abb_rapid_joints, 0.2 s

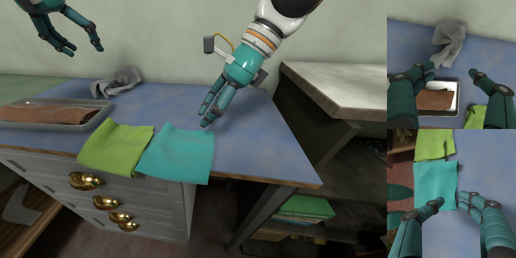R joints 122 20 -147 85 29 36 172, 448 21 878, -15 48 -87, 99 1 -16, 26, tips 0 -22 145, 12 21 146, -12 21 147. L joints 112 78 -122 96 -87 39 -43, 571 373 984, 47 -1 -88, 10 -99 7, 65, tips 0 42 145, 12 -40 147, -12 -40 147. Torso joints 487. Base. Head 9 40. Camera 192 13 1054, 76 11 -64, 15 -99 0
T_ROB_R: MoveAbsJ [121.9,19.5,-147.4,84.6,28.7,35.8,171.6], vmax, fine, tool0;
T_ROB_R: g_MoveTo 26.2;
T_ROB_R: Set_thumb [0.0,-22.3,145.3];
T_ROB_R: Set_index [11.5,21.1,146.5];
T_ROB_R: Set_middle [-11.5,20.7,146.8];
T_ROB_L: MoveAbsJ [112.5,78.2,-121.7,95.8,-87.3,38.9,-43.3], vmax, fine, tool0;
T_ROB_L: g_MoveTo 64.9;
T_ROB_L: Set_thumb [0.0,41.9,145.2];
T_ROB_L: Set_index [11.5,-40.2,146.5];
T_ROB_L: Set_middle [-11.5,-40.1,146.8];
Set_torso [487.0];
Set_base [0.0,0.0,0.0];
Set_head [8.6,40.0];

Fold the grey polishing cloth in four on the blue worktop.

T_ROB_R: g_MoveTo 26.0;
T_ROB_R: Set_thumb [0.0,-22.3,145.2];
T_ROB_R: Set_index [11.5,21.3,146.4];
T_ROB_R: Set_middle [-11.5,20.5,146.8];
T_ROB_L: MoveAbsJ [108.2,77.9,-119.2,91.1,-80.2,38.0,-58.5], vmax, fine, tool0;
T_ROB_L: g_MoveTo 65.5;
T_ROB_L: Set_thumb [0.0,41.4,145.2];
T_ROB_L: Set_index [11.5,-41.0,146.5];
T_ROB_L: Set_middle [-11.5,-40.9,146.8];
Set_base [0.1,-0.1,0.0];
